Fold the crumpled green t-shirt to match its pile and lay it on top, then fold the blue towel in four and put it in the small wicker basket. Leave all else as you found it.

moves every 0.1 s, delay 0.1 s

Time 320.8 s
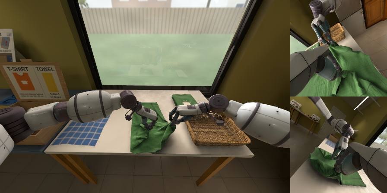C535 R544615346459591507410458514000t521552654i532562655m505563654e659569254 L507628347500600500401500488000t518452653i526436655m506443653e378568302 E500535

hold
hold
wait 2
R499500497 L501500496
R499500495 L501501492e498497499
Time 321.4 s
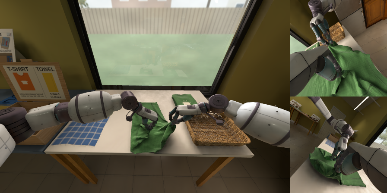C535 R544615346459591507410458514000t521552654i532562655m505563654e659569254 L507628346500600500401500488000t518452653i526436655m506443653e378568302 E500535

R499500493 L501502489
R499500492 L502504488
R499500491 L503508488
R500500491 L503510491
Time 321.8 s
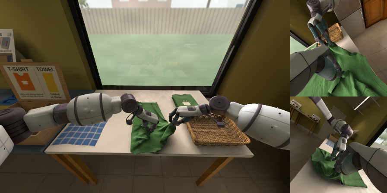C535 R543615342459591507410458514000t521552654i532562655m505563654e660568252 L508630342500600500401500488000t518452653i526436655m506443653e377568301 E500535

R500500493 L502510494
R500500496 L502509496
L501505498
hold
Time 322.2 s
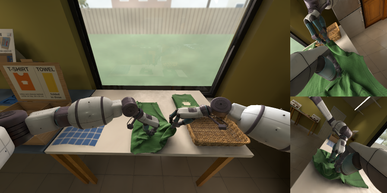C535 R543615340459591507410458514000t521552654i532562655m505563654e661568251 L509634340500600500401500488000t518452653i526436655m506443653e377570300 E500535

R500500500
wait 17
Lt506475491i503518493m501503498
Lt504490496i504505498m500492501
Lt503508499i502487500m499483501
Lt502516501i502481501m500480502
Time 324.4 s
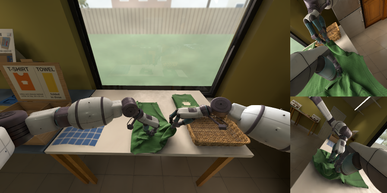C535 R543615340459591507410458514000t521552654i532562655m505563654e661568251 L509634340500600500401500488000t520450652i529435655m506435653e377570300 E500535

Lt502521501i501481500m500486500
Lt501513501i501487500m500488501
Lt500505500i500495499
hold
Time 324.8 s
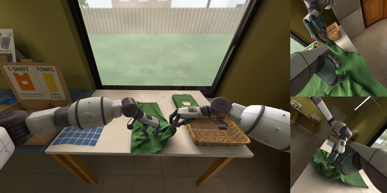C535 R543615340459591507410458514000t521552654i532562655m505563654e661568251 L509634340500600500401500488032t522469653i530415655m506418655e377570300 E500535

Lm500498500
Li500501500
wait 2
L498491500500500499500t500503500i500497500m500497500
L496482500500500498500i500496500m500496500
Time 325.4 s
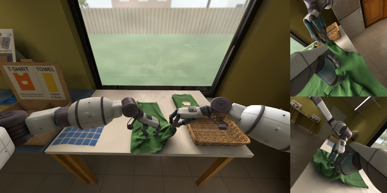C535 R543615340459591507410458514000t521552654i532562655m505563654e661568251 L509634339500600500401500488032t521469653i530416655m506416655e377570300 E500535

L492475500500500497500t500503500i500496500
L486475500500500496500e483488490
L479480500500500496500
L473487500500499497500
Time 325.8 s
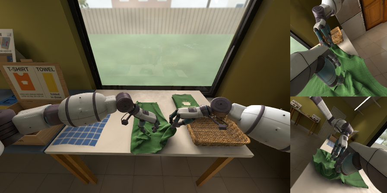C535 R543615340459591507410458514000t521552654i532562655m505563654e661568251 L503623340506600501401506488040t521472653i530412655m506412655e370566296 E500535

L466491499500500498500
L461492499500500498500
L459495498500500498500e471492471
L458496498e473492471
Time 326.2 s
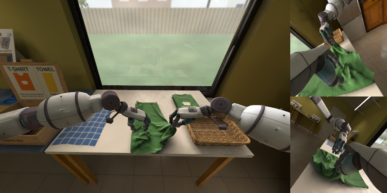C535 R543615340459591507410458514000t521552654i532562655m505563654e661568251 L488619339509600501401509487040t521472653i530412655m506412655e358563284 E500535

L460497498500500499500e475493471
L462499498500500498500e478495471
L463501498e480495472
L463502497500500499500e482495473
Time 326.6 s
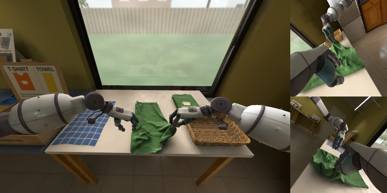C535 R543615340459591507410458514000t521552654i532562655m505563654e661568251 L471619338512599502402512487040t521472653i530412655m506412655e348561271 E500535

L463502497500500499500e483495473
L465502497500500499500e485495474
L471502497499500499500
L479503497
